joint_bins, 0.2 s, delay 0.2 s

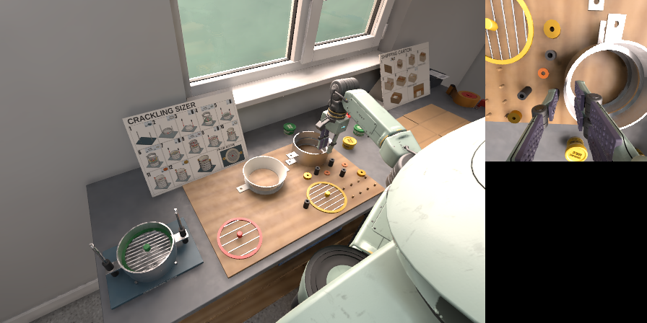R joints 78 100 -87 66 -82 97 -104, 677 -443 109, 0 0 -100, 100 5 0, 25. Torso joints 602. Base. Camera 180 211 736, 64 -35 -69, -48 -88 0

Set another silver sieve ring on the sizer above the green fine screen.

129 125 125 132 125 123 130 53 128 128 128 128
